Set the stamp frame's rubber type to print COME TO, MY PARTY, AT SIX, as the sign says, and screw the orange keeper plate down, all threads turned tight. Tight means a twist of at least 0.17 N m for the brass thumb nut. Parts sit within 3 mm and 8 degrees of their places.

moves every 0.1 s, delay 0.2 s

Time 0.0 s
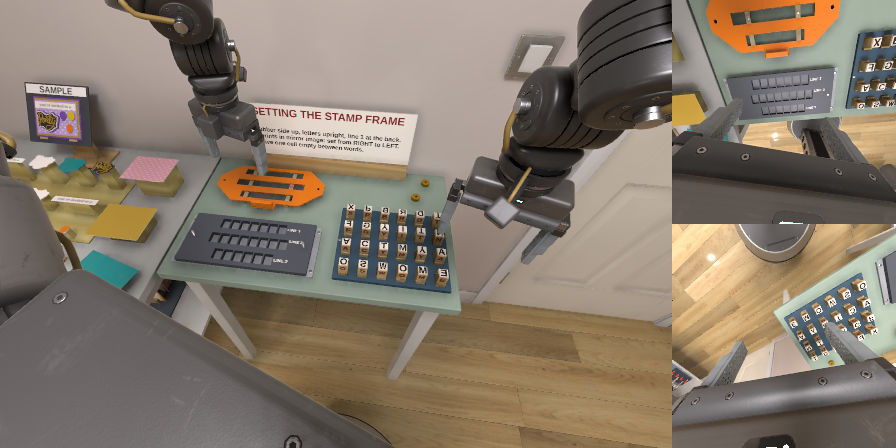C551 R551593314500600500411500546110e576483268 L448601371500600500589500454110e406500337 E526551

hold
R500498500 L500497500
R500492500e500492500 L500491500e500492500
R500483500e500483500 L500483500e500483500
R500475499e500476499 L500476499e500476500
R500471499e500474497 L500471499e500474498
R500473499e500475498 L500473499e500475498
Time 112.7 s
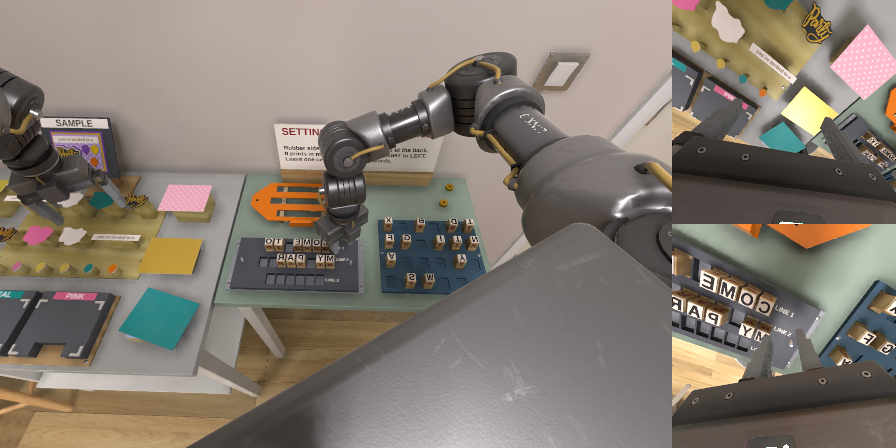C556 R504663345500600500586500550033e554569358 L367630348500600500593500537110e393548290 E472555

R562501507500553499500
R563501508500553499500
R563501507500554500500
R564502507500554500500
R562501507500553500500
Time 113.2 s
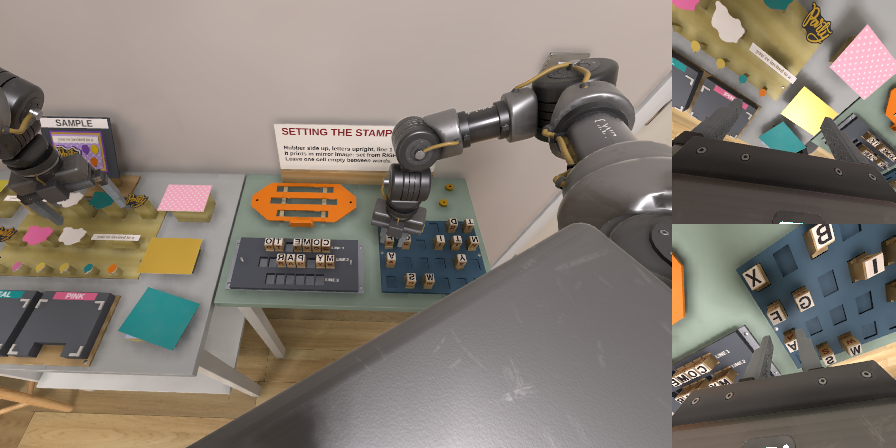C556 R538664348500600500588500452033e593568348 L367630348500600500593500537110e393548290 E472555

R562501507500552500500
R560501508500551500500
R555501507500547500500
R542501505500536500500
R527501503500523500500
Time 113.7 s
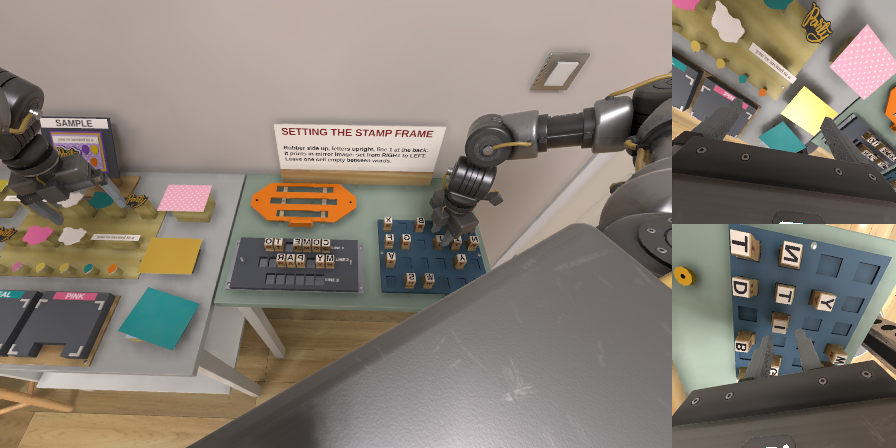C556 R568664352500600500518500402033e616563332 L367630348500600500593500537110e393548291 E472555

R513500502500512499500
R506500501500506499500
hold
hold
hold
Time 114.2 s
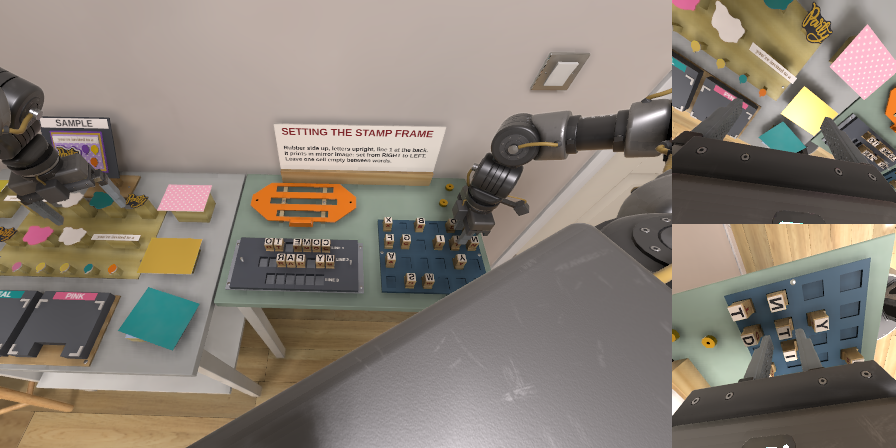C556 R576665352500600500495500400033e620561328 L367630348500600500593500537110e393548290 E472555

R500509499
R500518499500499500500e493505506
R500521499
R500516501
R500509500
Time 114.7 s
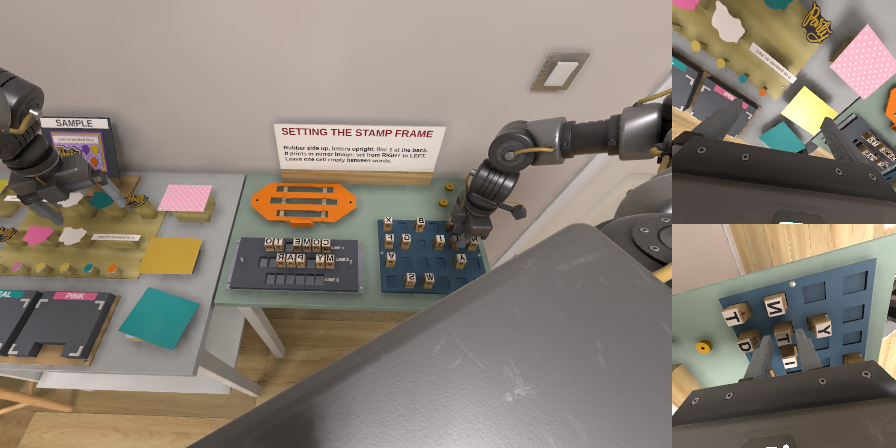C556 R576670352500600500496500400033e618563330 L367630348500600500593500537110e393548290 E472555

hold
hold
R500499500500500500467
hold
R500500500
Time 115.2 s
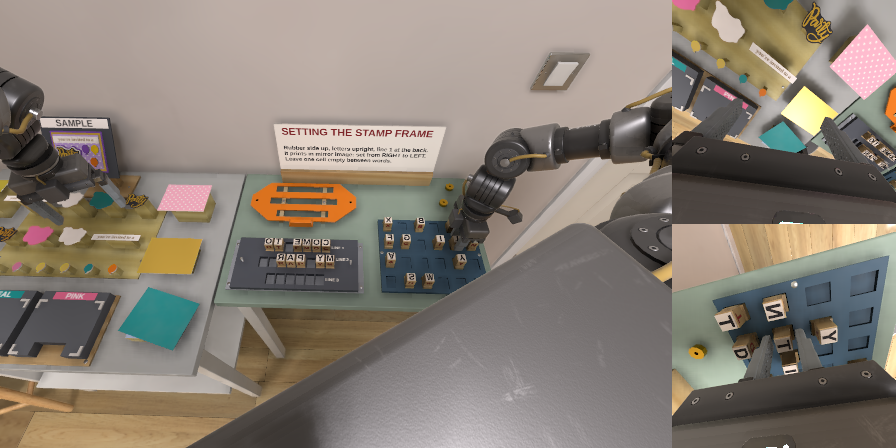C556 R576672352500600500496500400033e618564330 L367630348500600500593500537110e393548291 E472555

hold
hold
hold
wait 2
R500490500
R498479500
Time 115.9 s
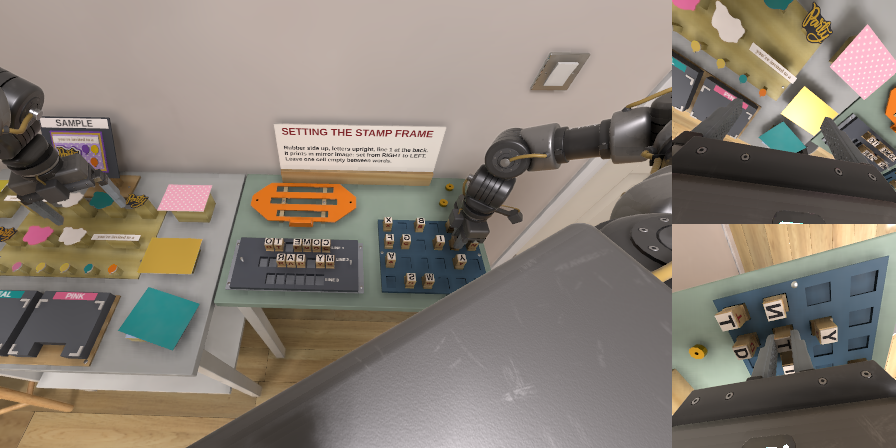C556 R576672352501600500496500400020e618564330 L367630348500600500593500537110e393548291 E472555

R491464499
R481457497500498500500
R462468495500487500500
R446488494500474500500
R436501493500461499500
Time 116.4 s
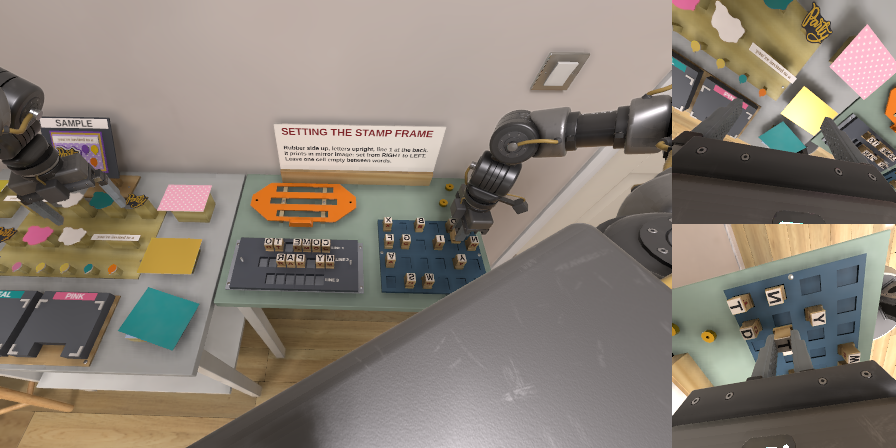C556 R573660352500600500497500400020e619559329 L367630348500600500593500537110e393548291 E472555

R435503494500453500500e447512537
R436502493499449500500
R437501492499449500500
R437502491500449500500e435500530
R437502492500449501500
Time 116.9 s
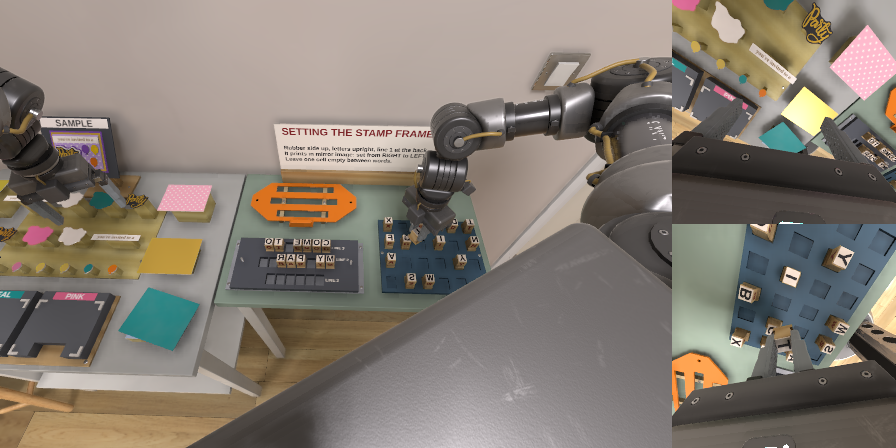C556 R544658349500600500558500419020e599564345 L367630348500600500593500537110e393548290 E472555

R438501494500450500500
R438502493500450500500
R437502493500449500500
R438502492500449501500e435499504
R438501492500449501500
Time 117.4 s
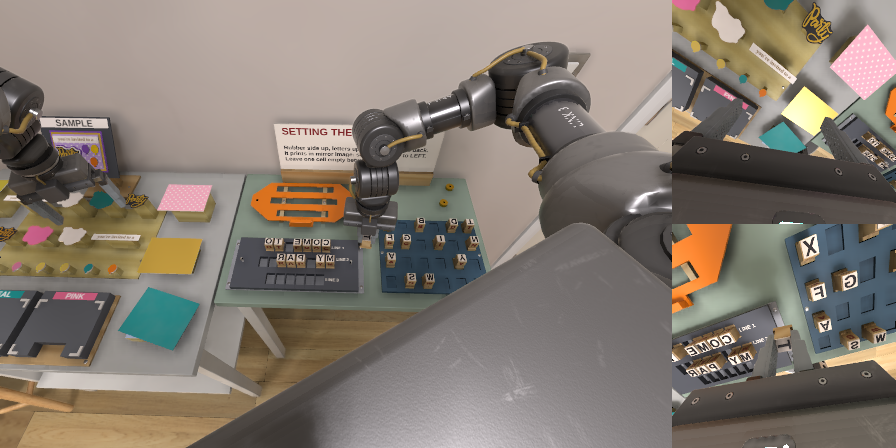C556 R512659346501600500600499493020e566566357 L367630348500600500593500537110e393548290 E472555

R437502492500449501500
R437502493500449500500
R438502493500450500500
R441501493500452501500
R446501493500455501500
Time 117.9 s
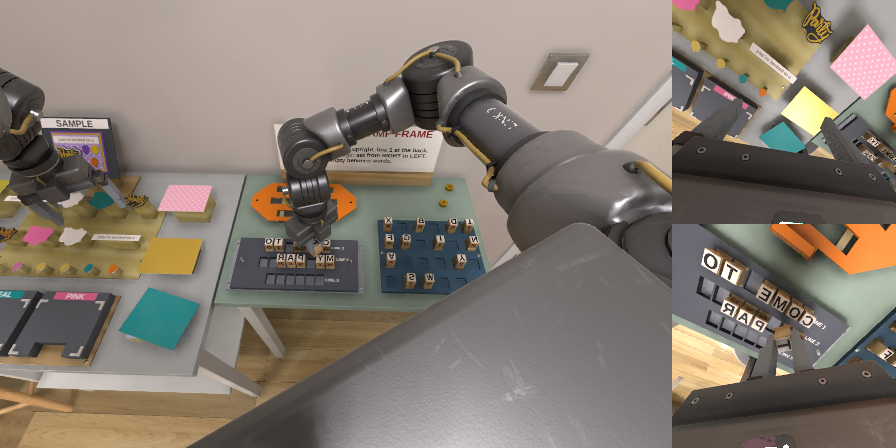C556 R478660343501600500562500579020e527565356 L367630348500600500593500537110e393548290 E472555

R460500496500466501500
R476501498501479501500
R489500499500490501500
R494500499500494500500
hold
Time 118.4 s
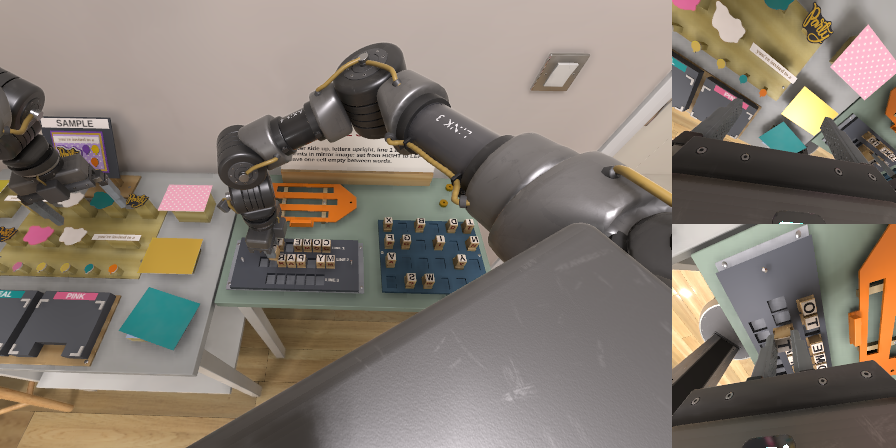C556 R458661341500600500510500599020e511563350 L368630348500600500593500537110e393548291 E472555

hold
hold
R499510500
R499519500
R499521499
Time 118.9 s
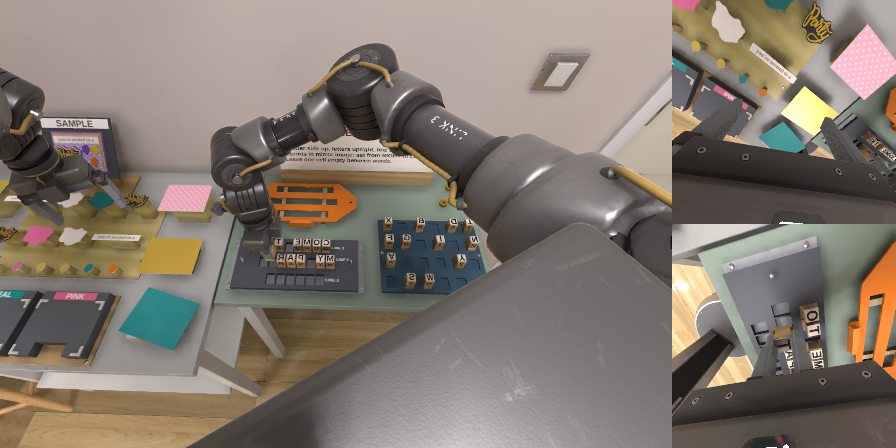C556 R456661341500600500505500600020e509563349 L367630348500600500593500537110e393548291 E472555

R499516500
R500513500
R501510500
R501508500
R500508500
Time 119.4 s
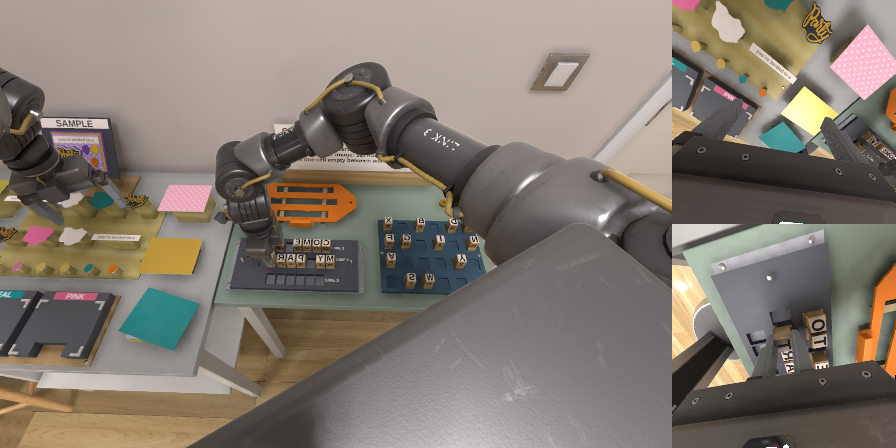C556 R456669341500600500505500600020e507569347 L367630348500600500593500537110e393548290 E472555

R500505500
hold
hold
R500501500500499500513
hold
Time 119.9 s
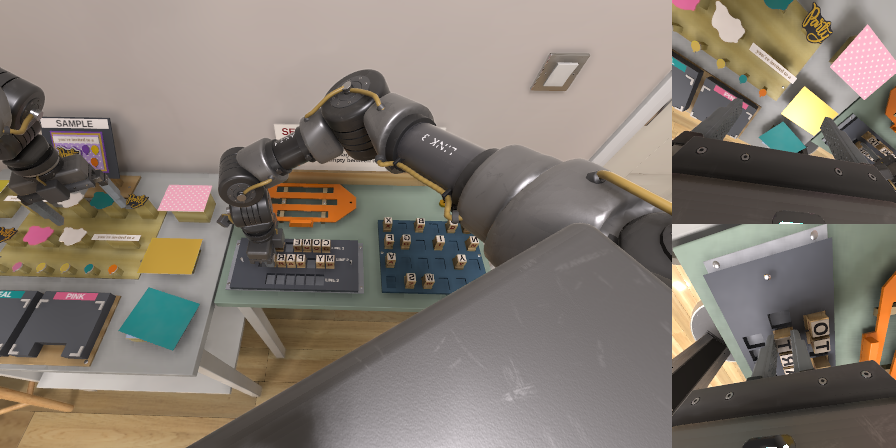C556 R456672341500600500505500600020e507571347 L367630348500600500593500537110e393548291 E472555

hold
hold
hold
hold
hold
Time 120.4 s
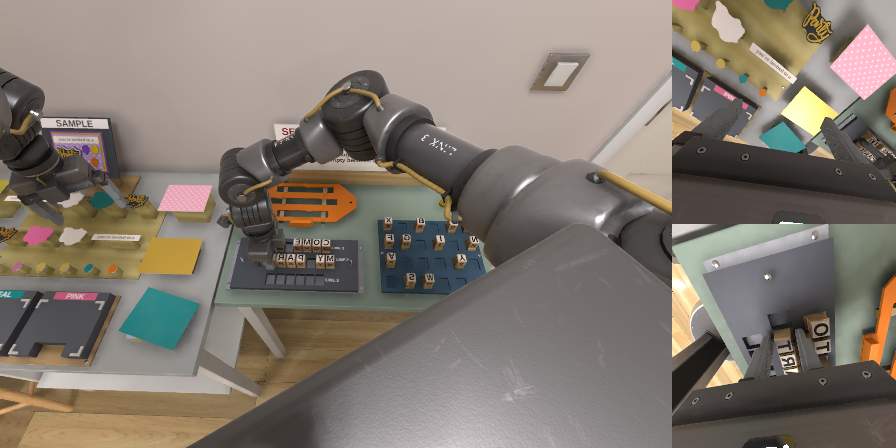C556 R456673341500600500504500600033e507571347 L367630348500600500593500537110e393548291 E472555

hold
R500489500
R503479500500501500500
R520474500500504500500e521479515
R542478499500511500500
R558487500500527500500
R565496500500542500500
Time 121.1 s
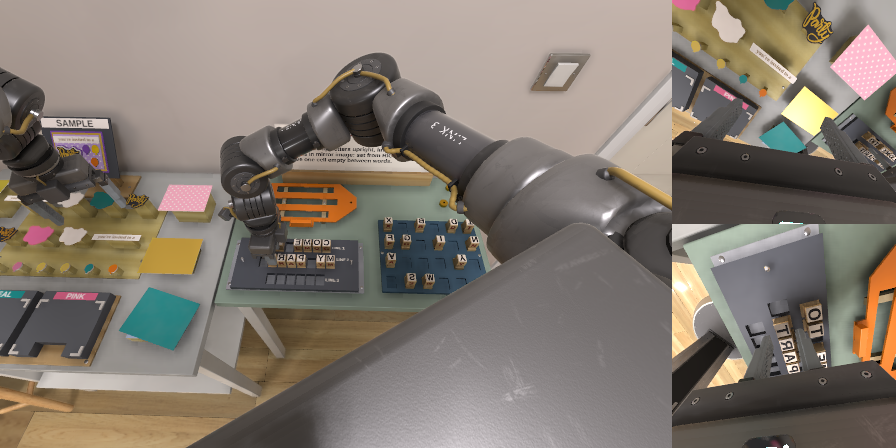C556 R464664341500600500511500599033e515565352 L368630348500600500593500537110e394548291 E472555

R568501500500552500500
R567502500500554500500
R566502499499555500500e565505506
R566502499499554500500
R567501500500555499500
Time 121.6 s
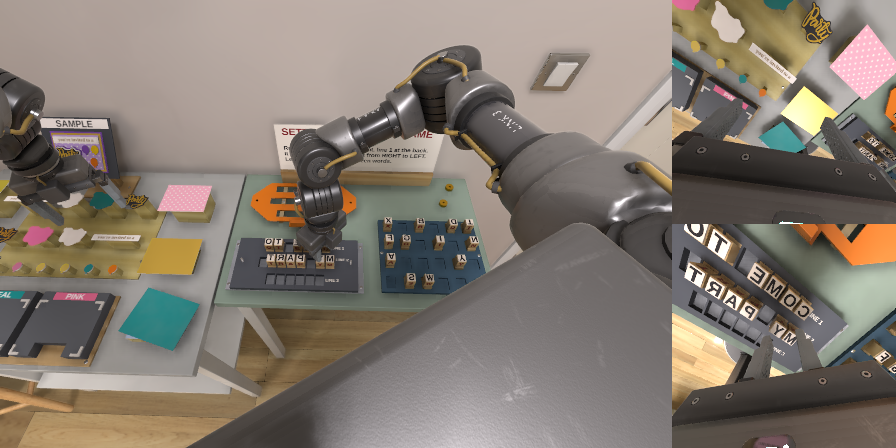C556 R496663340500600500580500560033e547568358 L367630348500600500593500537110e393548290 E472555

R566501500500554499500
R567502500500554500500
R567502499500554500500
R567502499500554500500e570494476
R567501500500555500500e568490471
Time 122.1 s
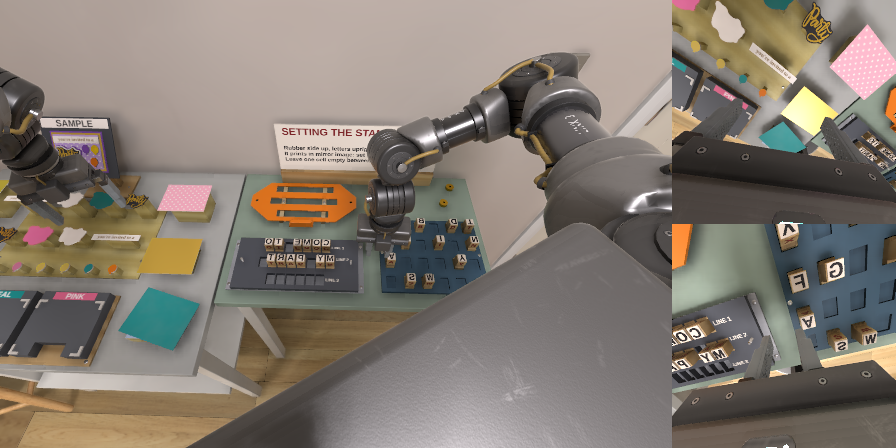C556 R525664340500600500598500480033e575568355 L367630348500600500593500537110e393548290 E472555

R566502500500553500500e565487467
R566501499499553500500
R564501500500552500500
R559501500500548500500
R544501499500535500500
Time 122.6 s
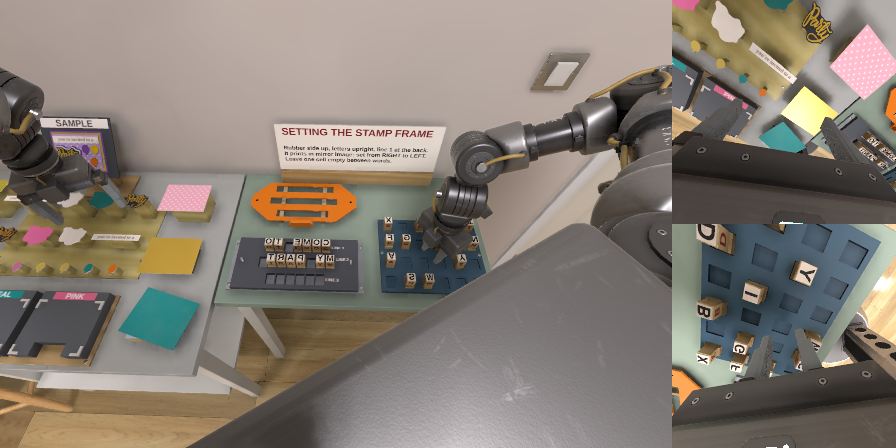C556 R562664339500600500534500406033e614562334 L367630348500600500593500537110e393548290 E472555

R528500500500523500500
R514500500500512499500
R506500500500506499500
R502500500
hold
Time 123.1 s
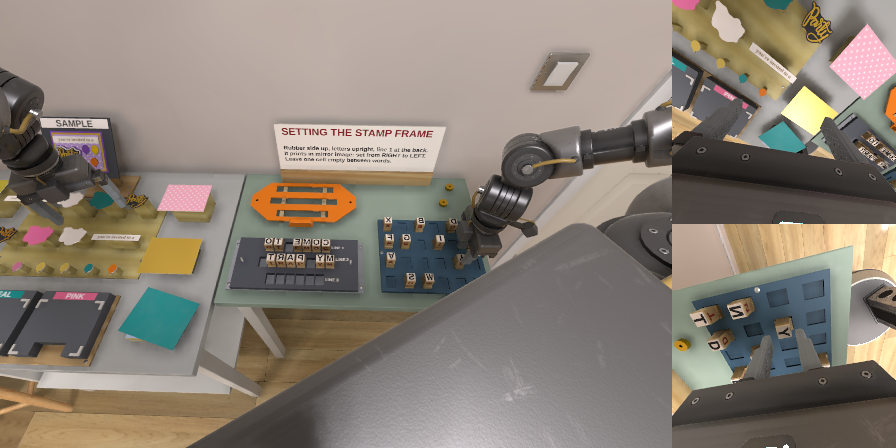C556 R575665339500600500496500400033e623559325 L367630348500600500593500537110e393548291 E472555

hold
hold
hold
R499510500
R500519500
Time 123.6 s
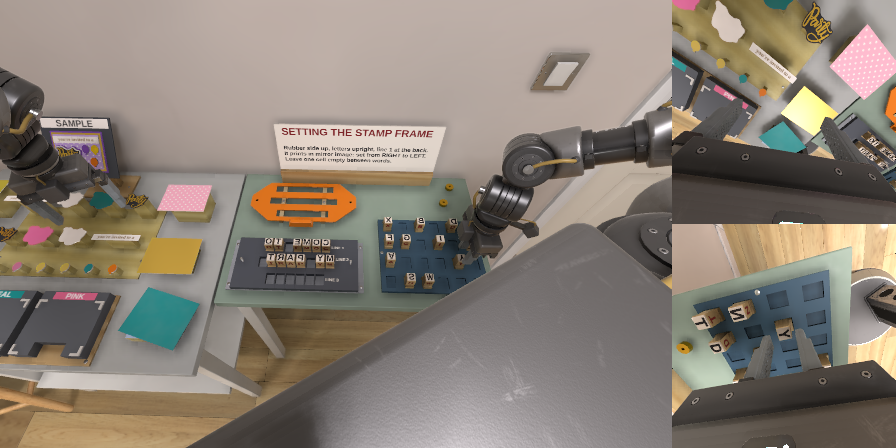C556 R576665339500600500495500400033e623559325 L367630348500600500593500537110e393548291 E472555

R500522499
R500516500
R500509500
hold
hold
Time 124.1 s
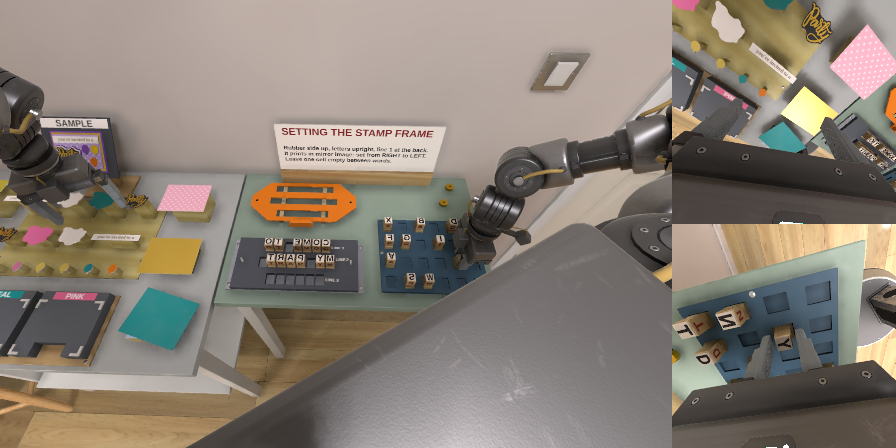C556 R576673338501600500496500400033e621562327 L367630348500600500593500537110e393548290 E472555

R500499500500500500467
hold
hold
hold
hold
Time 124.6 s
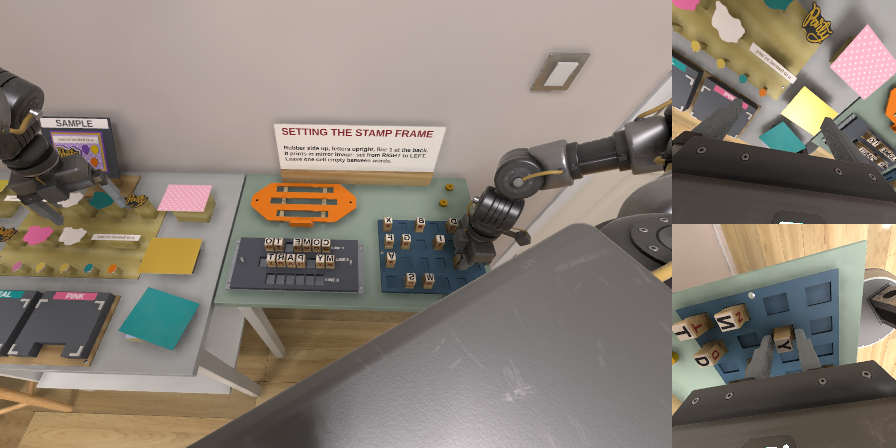C556 R576673338500600500496500400024e621562327 L367630348500600500593500537110e393548290 E472555

hold
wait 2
R499490500
R498478500
R491463500
R480457499500498500500
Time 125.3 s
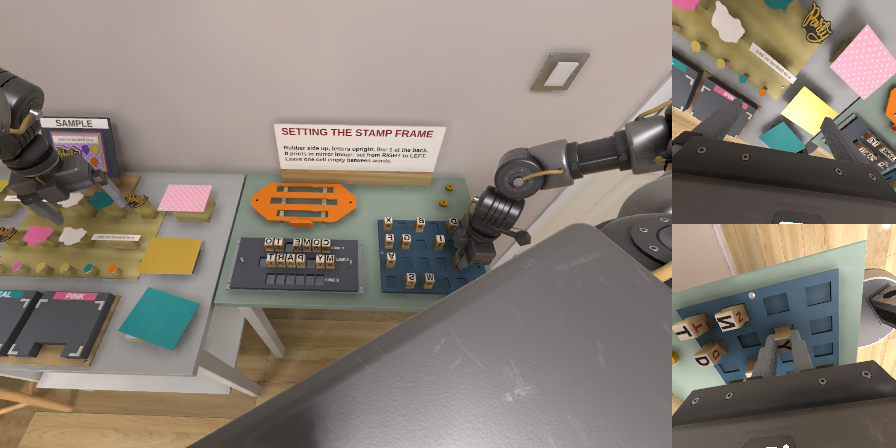C556 R576672338500600500496500400020e621562327 L367630348500600500593500537110e393548290 E472555

R460469500500488500500e479497523
R443488500499475500500e457507541
R434500501499462499500
R433503500499454499500
R432502500500449500500
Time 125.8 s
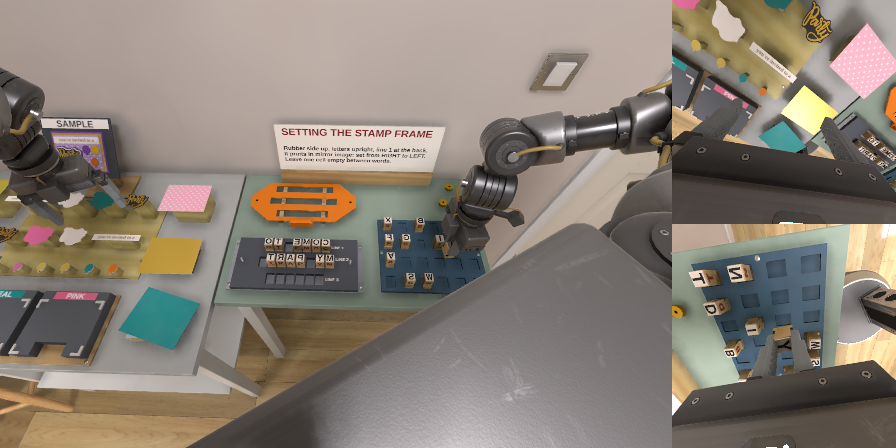C556 R561657339500600501512501401020e615560334 L367630348500600501593500537110e393548291 E472555

R434502499500449500500
R434501499500448501500e431505528
R434502499500449501500e427495524
R433502501500449501500e425493518
R435502501500449500500e428496511
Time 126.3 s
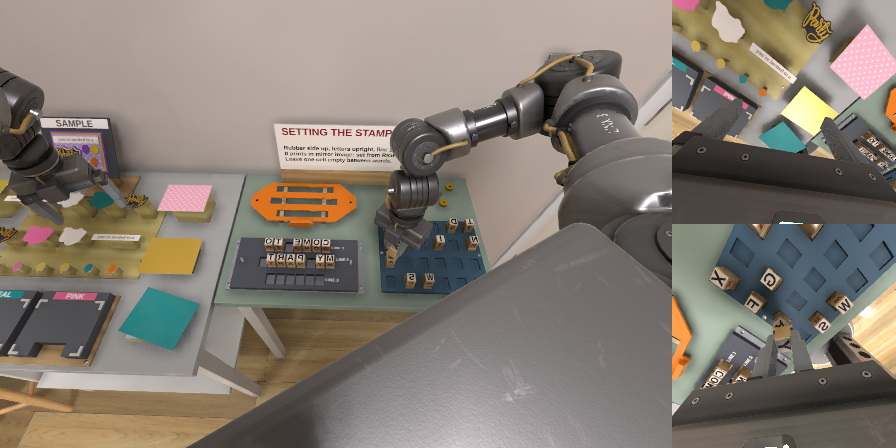C556 R529658339501600500582499443020e582566353 L367630348500600500593500537110e393548291 E472555

R434502500500448500500
R435501499501449500500
R434501499500449501500
R435502500500449501500
R435502501500449501500e436493487
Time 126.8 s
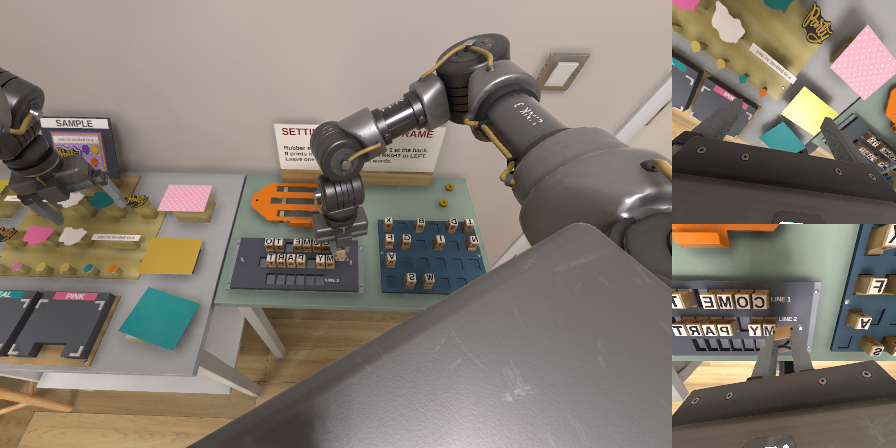C556 R496660340501600500596499528020e546564359 L367630348500600500593500537110e393548290 E472555

R435502501500449501500e438494483
R437501500500450501500e440497479
R444501499500455501500
R459500500501467501500
R474500501501479501500
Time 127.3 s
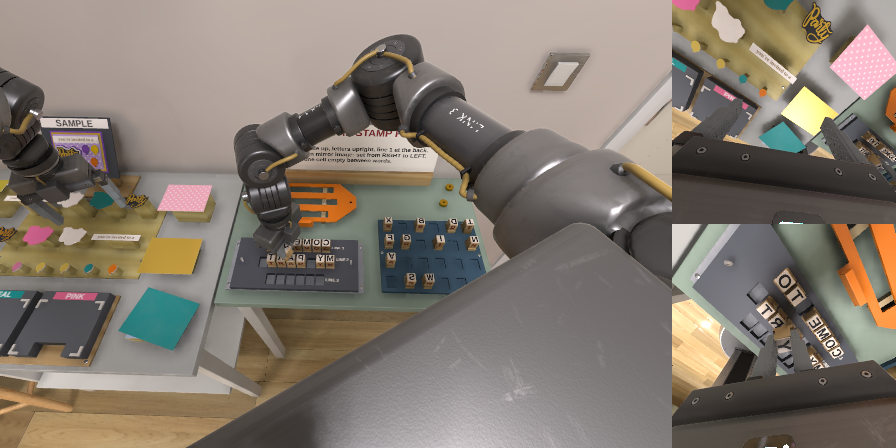C556 R463661341501600499540500592020e515562352 L367630348500600500593500537110e393548290 E472555

R487500500500489500500
R494500500500494500500
hold
R499500500
R500500500500500500500
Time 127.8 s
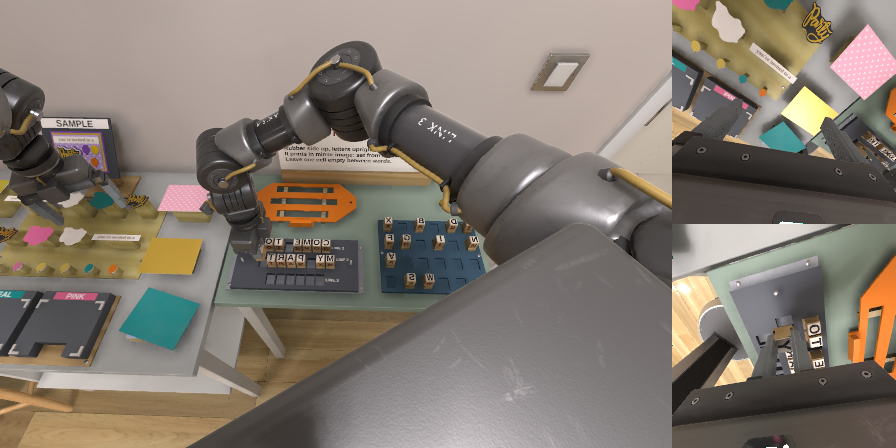C556 R450661341500600500506500600020e502561346 L367630348500600500593500537110e393548290 E472555

hold
hold
R500510500
R500519501
R500522500
R499517500
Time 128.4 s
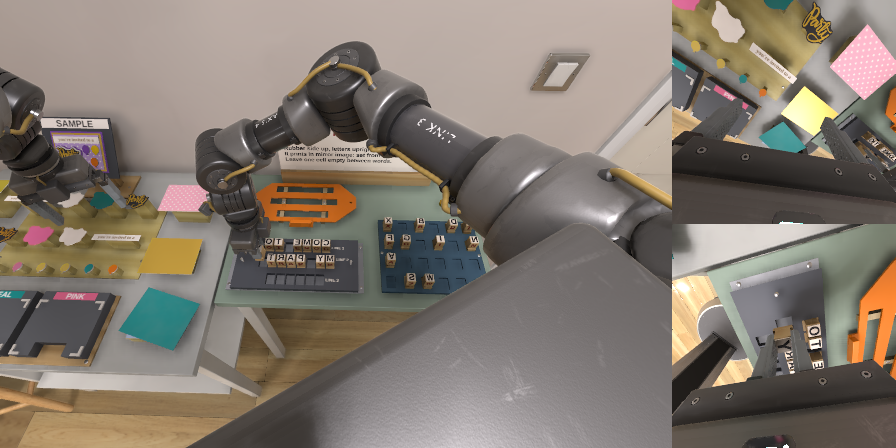C556 R450662341500600500505500600020e502562346 L367630348500600500593500537110e393548291 E472555

R500513499
R500510500
R500508500
R500507500
hold
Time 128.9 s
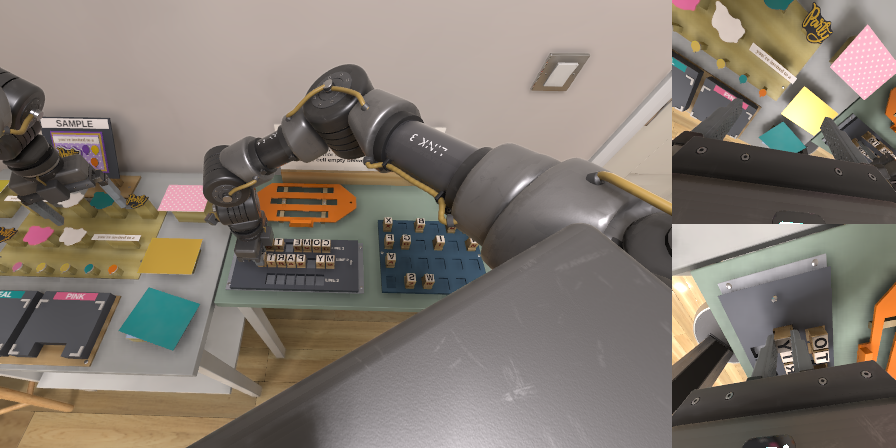C556 R450671341500600500505500600020e501568344 L367630348500600500593500537110e393548291 E472555

R500502500
hold
hold
R500501500500500500513
hold
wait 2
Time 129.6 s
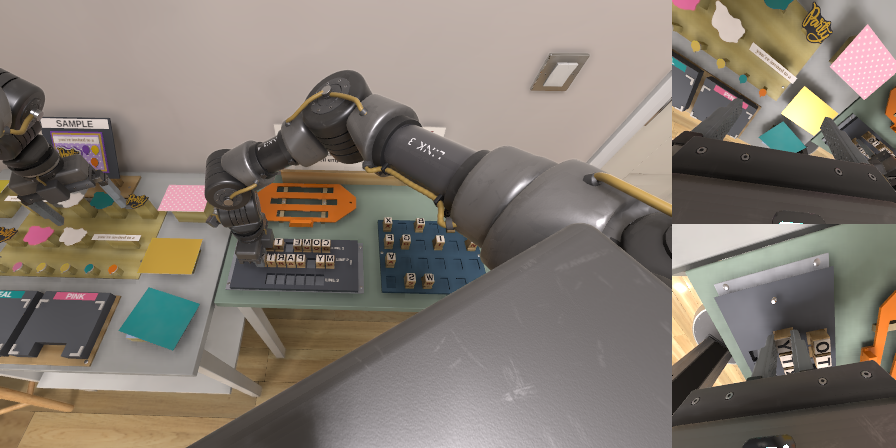C556 R450673341500600500505500600020e500569343 L367630348500600500593500537110e393548291 E472555

hold
hold
R501489499
R503479500500501500500
R514474501500509500500
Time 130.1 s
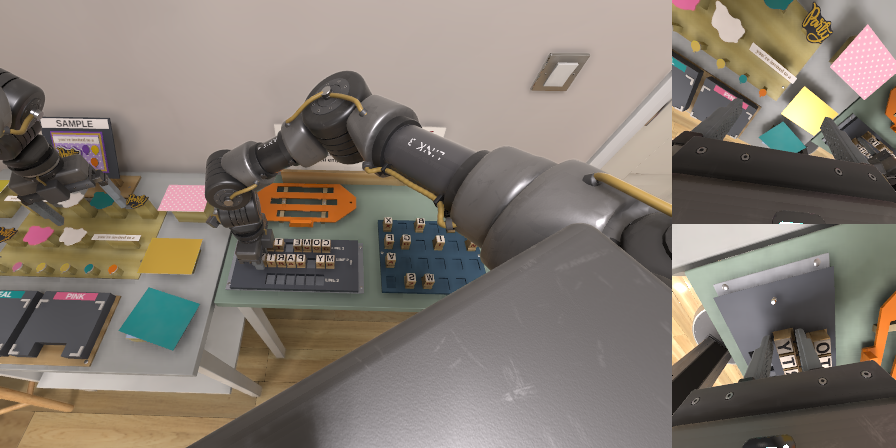C556 R450673341500600500505500600033e500569343 L367630348500600500593500537110e393548291 E472555

R528477500500520500500
R540485500500535500500
R545495501500545500500
R547501501500551500500
R545502500500552500500
